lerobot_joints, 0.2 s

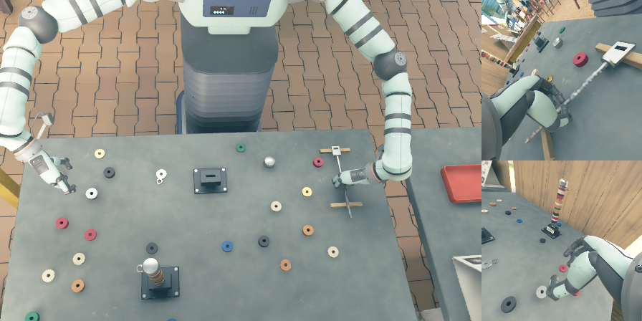R joints 44 78 -32 67 142 -72 0, 552 -442 162, -12 45 -88, 96 26 0, 28, tips 13 11 91, 13 67 91, 5 37 62. L joints 58 55 -54 55 140 -86 -67, 550 320 9, 0 0 -100, 0 100 0, 0, tips 15 -29 90, 17 -44 91, 5 -37 62. Torso joints 213. Base. Camera 981 -148 1142, -42 13 -90, 9 99 10
{"right_j1.pos": 44.0, "right_j2.pos": 78.1, "right_j3.pos": -32.4, "right_j4.pos": 67.5, "right_j5.pos": 141.9, "right_j6.pos": -72.2, "right_j7.pos": -0.4, "right_grip.pos": 35, "right_thumb_x.pos": 13.0, "right_thumb_y.pos": 11.3, "right_thumb_z.pos": 90.8, "right_index_x.pos": 13.1, "right_index_y.pos": 67.5, "right_index_z.pos": 91.2, "right_middle_x.pos": 5.1, "right_middle_y.pos": 36.5, "right_middle_z.pos": 62.0, "left_j1.pos": 57.5, "left_j2.pos": 54.8, "left_j3.pos": -54.1, "left_j4.pos": 54.8, "left_j5.pos": 140.4, "left_j6.pos": -86.1, "left_j7.pos": -67.3, "left_grip.pos": 0, "left_thumb_x.pos": 15.1, "left_thumb_y.pos": -28.6, "left_thumb_z.pos": 90.0, "left_index_x.pos": 16.6, "left_index_y.pos": -44.5, "left_index_z.pos": 91.3, "left_middle_x.pos": 5.2, "left_middle_y.pos": -36.7, "left_middle_z.pos": 61.7, "t1.pos": 213.0, "forward.pos": 0.0, "left.pos": 0.0, "turn_left.pos": 0.0}

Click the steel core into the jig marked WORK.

{"right_j1.pos": 43.9, "right_j2.pos": 78.1, "right_j3.pos": -32.4, "right_j4.pos": 67.5, "right_j5.pos": 141.9, "right_j6.pos": -72.2, "right_j7.pos": -0.4, "right_grip.pos": 34, "right_thumb_x.pos": 13.1, "right_thumb_y.pos": 11.3, "right_thumb_z.pos": 90.8, "right_index_x.pos": 13.1, "right_index_y.pos": 67.3, "right_index_z.pos": 91.3, "right_middle_x.pos": 4.9, "right_middle_y.pos": 36.5, "right_middle_z.pos": 62.4, "left_j1.pos": 57.5, "left_j2.pos": 54.8, "left_j3.pos": -54.1, "left_j4.pos": 54.8, "left_j5.pos": 140.4, "left_j6.pos": -86.1, "left_j7.pos": -67.2, "left_grip.pos": 0, "left_thumb_x.pos": 16.9, "left_thumb_y.pos": -46.0, "left_thumb_z.pos": 79.5, "left_index_x.pos": 19.9, "left_index_y.pos": -28.6, "left_index_z.pos": 79.3, "left_middle_x.pos": 5.2, "left_middle_y.pos": -36.6, "left_middle_z.pos": 59.1, "t1.pos": 213.0, "forward.pos": 0.0, "left.pos": 0.0, "turn_left.pos": 0.0}
